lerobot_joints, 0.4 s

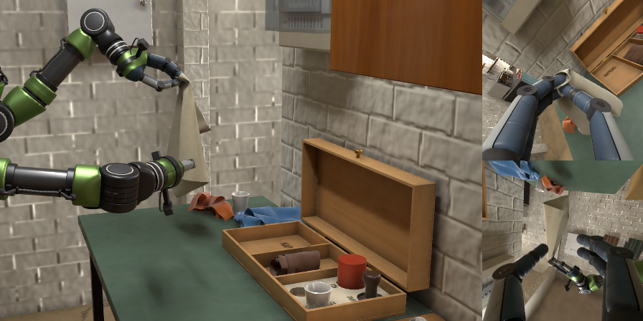R joints 12 -23 106 99 -45 150, 439 -82 254, 33 93 -18, -92 28 -26, 43, tips 0 -31 145, 12 29 146, -12 30 147. L joints 3 -5 141 33 -102 32, 531 158 423, 92 -14 -37, -37 -63 -68, 0, tips 0 4 145, 12 -4 147, -12 -5 147. Torso joints 773. Base. Camera 109 -1396 586, 35 91 -23, 93 -36 0
{"right_j1.pos": 12.5, "right_j2.pos": -23.0, "right_j3.pos": 105.9, "right_j4.pos": 99.5, "right_j5.pos": -45.1, "right_j6.pos": 150.1, "right_grip.pos": 34, "right_thumb_x.pos": 0.0, "right_thumb_y.pos": -30.9, "right_thumb_z.pos": 145.4, "right_index_x.pos": 11.5, "right_index_y.pos": 29.4, "right_index_z.pos": 146.3, "right_middle_x.pos": -11.5, "right_middle_y.pos": 29.9, "right_middle_z.pos": 146.7, "left_j1.pos": 2.6, "left_j2.pos": -5.1, "left_j3.pos": 140.6, "left_j4.pos": 32.7, "left_j5.pos": -102.0, "left_j6.pos": 32.2, "left_grip.pos": 0, "left_thumb_x.pos": 0.0, "left_thumb_y.pos": 3.6, "left_thumb_z.pos": 144.7, "left_index_x.pos": 11.5, "left_index_y.pos": -3.7, "left_index_z.pos": 147.5, "left_middle_x.pos": -11.5, "left_middle_y.pos": -4.7, "left_middle_z.pos": 147.3, "t1.pos": 772.7, "forward.pos": 0.0, "left.pos": 0.0, "turn_left.pos": 0.0}

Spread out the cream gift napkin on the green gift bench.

{"right_j1.pos": 12.5, "right_j2.pos": -22.9, "right_j3.pos": 105.9, "right_j4.pos": 99.5, "right_j5.pos": -45.1, "right_j6.pos": 150.1, "right_grip.pos": 34, "right_thumb_x.pos": 0.0, "right_thumb_y.pos": -30.8, "right_thumb_z.pos": 144.8, "right_index_x.pos": 11.5, "right_index_y.pos": 29.7, "right_index_z.pos": 146.4, "right_middle_x.pos": -11.5, "right_middle_y.pos": 29.8, "right_middle_z.pos": 147.1, "left_j1.pos": 1.6, "left_j2.pos": -4.8, "left_j3.pos": 140.0, "left_j4.pos": 23.4, "left_j5.pos": -104.9, "left_j6.pos": 13.6, "left_grip.pos": 0, "left_thumb_x.pos": 0.0, "left_thumb_y.pos": -19.4, "left_thumb_z.pos": 130.3, "left_index_x.pos": 11.5, "left_index_y.pos": 17.4, "left_index_z.pos": 135.8, "left_middle_x.pos": -11.5, "left_middle_y.pos": 16.4, "left_middle_z.pos": 135.9, "t1.pos": 772.7, "forward.pos": 0.0, "left.pos": -0.1, "turn_left.pos": 0.0}
